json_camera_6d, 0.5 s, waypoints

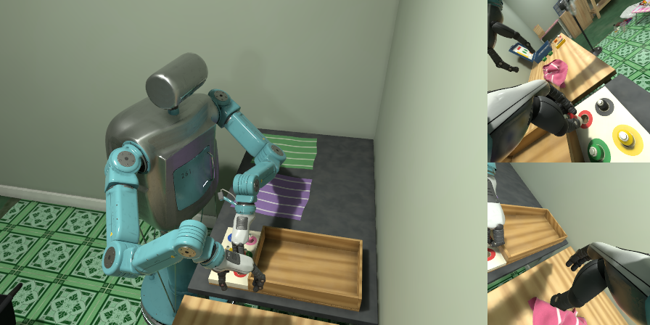R -10 317 1039, 4 81 58, 100 -6 3, 65, tips 15 7 125, 21 87 125, 4 87 125. L -12 287 1271, 3 81 59, 11 -59 80, 12, tips 16 -33 124, 21 -56 125, 4 -62 125. Base. Camera 1072, -4 -81 -58
{"right": {"position": [-0.010, 0.317, 1.039], "rotation": [-0.060, -0.576, 0.815, 0.998, -0.064, 0.028], "gripper": 0.065, "thumb": [0.015, 0.007, 0.125], "index": [0.021, 0.087, 0.125], "middle": [0.004, 0.087, 0.125]}, "left": {"position": [-0.012, 0.287, 1.271], "rotation": [-0.993, -0.040, 0.112, 0.114, -0.585, 0.803], "gripper": 0.012, "thumb": [0.016, -0.033, 0.124], "index": [0.021, -0.056, 0.125], "middle": [0.004, -0.062, 0.125]}, "base": [0.000, 0.000, 0.000]}

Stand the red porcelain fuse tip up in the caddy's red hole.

{"right": {"position": [-0.010, 0.317, 1.040], "rotation": [-0.060, -0.577, 0.815, 0.997, -0.065, 0.028], "gripper": 0.065, "thumb": [0.015, 0.007, 0.125], "index": [0.021, 0.087, 0.125], "middle": [0.004, 0.088, 0.125]}, "left": {"position": [-0.018, 0.312, 1.273], "rotation": [-0.985, -0.075, 0.158, 0.172, -0.573, 0.801], "gripper": 0.000, "thumb": [0.015, -0.040, 0.121], "index": [0.021, -0.054, 0.124], "middle": [0.004, -0.056, 0.122]}, "base": [0.000, 0.000, 0.000]}
